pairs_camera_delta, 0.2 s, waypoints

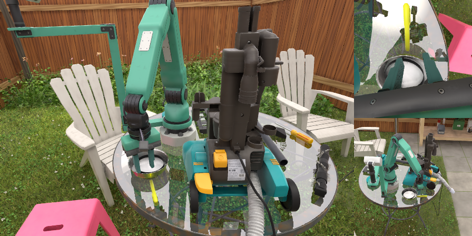R -105 158 665, 4 89 45, -87 25 -42, 37. Camera 502, -4 -90 -43

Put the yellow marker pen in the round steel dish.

position x=+23 y=+14 z=-28 rotation rx=+0.9 ry=+9.7 rz=+4.7 grip=+4
